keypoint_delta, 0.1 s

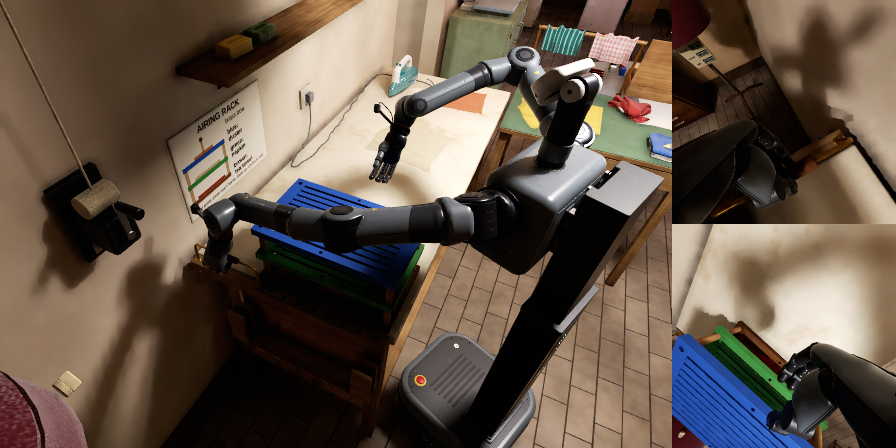R 126 785 1066, -45 21 -87, 0 97 23, 40, tips 17 18 124, 26 75 125, 6 75 124, -15 75 121. L -341 955 863, 5 78 63, 36 -60 71, 13, tips 16 -29 124, 25 -59 125, 6 -59 125, -14 -58 121. Base. Camera 1885, 0 69 73, 100 0 0

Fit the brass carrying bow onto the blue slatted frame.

R500500500t500500500i500500500m500500500r500499500 L500495500495508491504493509t504470488i499518493m500508497r500506497 B500500500
